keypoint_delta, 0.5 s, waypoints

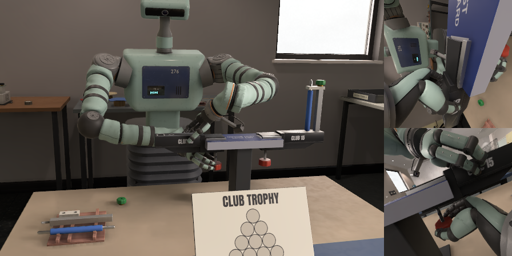R 74 359 1101, 88 34 -33, -32 -8 -94, 30, tips 14 15 105, 17 56 105, 3 59 106. L -8 277 1086, -66 75 -12, 18 0 -98, 34, tips 12 -13 105, 16 -59 105, 3 -60 105. Base. Camera 498, 0 22 98, 100 -2 0

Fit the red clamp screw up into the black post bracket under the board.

R498499499502502504498502495t500499500i500502500m500501500 L502499500497499514503499485t503466489i501522493m501512495 B500500500
